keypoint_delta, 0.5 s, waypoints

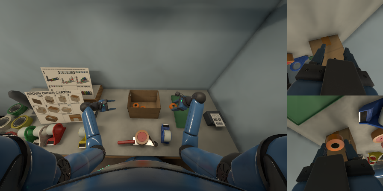R 244 656 402, -38 88 28, -36 14 -92, 57. L -265 719 455, 61 62 48, -14 -51 85, 60. Base. Head 0 52. Camera 844, 0 79 61, 100 0 0

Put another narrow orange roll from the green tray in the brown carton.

R400457532455487486480485496 L500500500 B500500500
